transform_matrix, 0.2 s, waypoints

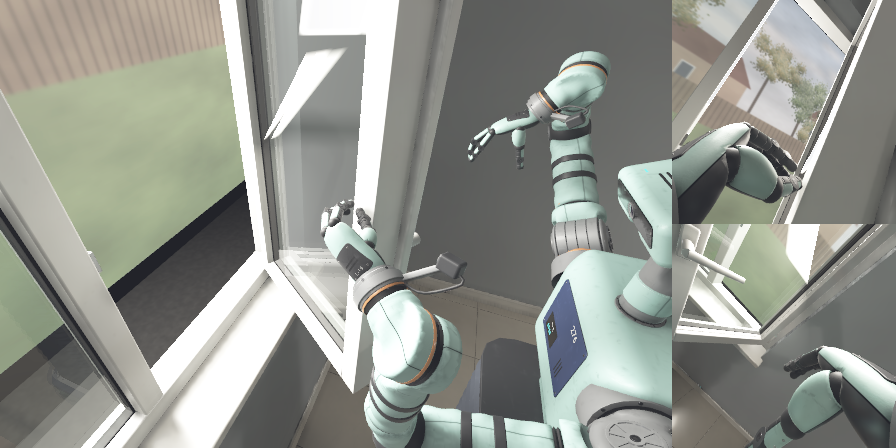R 254 -236 1500, 0 0 -100, 100 0 0, 81, tips 13 -10 103, 18 89 104, 3 90 105. L 457 143 1550, 22 -97 -6, -90 -18 -39, 4, tips 13 -30 104, 18 -48 105, 4 -47 105. Camera 347 524 1815, 27 -76 -59, -93 -35 3
right matrix: 0.000 1.000 -0.003 0.254 1.000 0.000 0.000 -0.236 0.000 -0.003 -1.000 1.500; gripper: 0.081; thumb: 0.013 -0.010 0.103; index: 0.018 0.089 0.104; middle: 0.003 0.090 0.105
left matrix: -0.368 -0.904 0.216 0.457 -0.135 -0.178 -0.975 0.143 0.920 -0.388 -0.057 1.550; gripper: 0.004; thumb: 0.013 -0.030 0.104; index: 0.018 -0.048 0.105; middle: 0.004 -0.047 0.105

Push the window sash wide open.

right matrix: 0.000 1.000 -0.002 0.253 1.000 0.000 -0.001 -0.237 -0.001 -0.002 -1.000 1.499
left matrix: -0.369 -0.893 0.259 0.422 -0.153 -0.216 -0.964 0.107 0.917 -0.395 -0.057 1.549; gripper: 0.007; thumb: 0.013 -0.028 0.105; middle: 0.003 -0.047 0.105
